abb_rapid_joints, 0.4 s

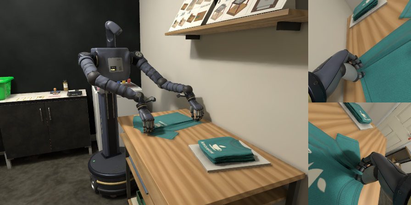R joints 72 10 -99 56 -137 50 -109, 696 -53 817, 2 0 -100, 100 -5 2, 14, tips 15 30 125, 21 59 126, 4 59 126, -12 58 122, -28 62 110. L joints 44 23 -22 52 32 -53 -1, 715 323 817, 2 0 -100, -100 5 -2, 13, tips 15 -31 125, 21 -59 126, 4 -59 125, -12 -59 122, -28 -62 110. Torso joints 726. Base. Camera 1651 -671 1300, -80 55 -26, 57 82 -1
T_ROB_R: MoveAbsJ [71.7,10.4,-99.4,55.6,-136.6,50.5,-108.8], vmax, fine, tool0;
T_ROB_R: g_MoveTo 13.9;
T_ROB_R: Set_thumb [14.9,30.1,125.1];
T_ROB_R: Set_index [21.0,59.1,125.8];
T_ROB_R: Set_middle [4.2,58.9,125.6];
T_ROB_R: Set_ring [-12.4,58.3,121.9];
T_ROB_R: Set_little [-27.7,61.7,109.5];
T_ROB_L: MoveAbsJ [44.2,22.6,-21.7,52.0,31.9,-53.1,-1.4], vmax, fine, tool0;
T_ROB_L: g_MoveTo 13.4;
T_ROB_L: Set_thumb [14.7,-30.8,125.0];
T_ROB_L: Set_index [21.0,-59.2,125.7];
T_ROB_L: Set_middle [4.2,-59.2,125.5];
T_ROB_L: Set_ring [-12.4,-59.0,121.8];
T_ROB_L: Set_little [-27.7,-61.7,109.5];
Set_torso [725.8];
Set_base [0.0,0.0,0.0];

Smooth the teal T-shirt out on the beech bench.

T_ROB_R: MoveAbsJ [71.4,10.1,-99.5,54.8,-136.7,50.1,-109.0], vmax, fine, tool0;
T_ROB_R: g_MoveTo 0.0;
T_ROB_R: Set_thumb [14.8,41.2,124.3];
T_ROB_R: Set_index [21.1,49.0,124.9];
T_ROB_R: Set_middle [4.1,49.6,125.2];
T_ROB_R: Set_ring [-12.4,48.6,122.0];
T_ROB_R: Set_little [-27.8,51.9,109.6];
T_ROB_L: MoveAbsJ [44.4,22.4,-21.8,51.3,32.0,-52.8,-1.7], vmax, fine, tool0;
T_ROB_L: g_MoveTo 0.0;
T_ROB_L: Set_thumb [14.8,-42.1,124.3];
T_ROB_L: Set_index [21.0,-49.3,125.0];
T_ROB_L: Set_middle [4.2,-50.6,125.2];
T_ROB_L: Set_ring [-12.4,-49.9,121.9];
T_ROB_L: Set_little [-27.8,-51.9,109.6];
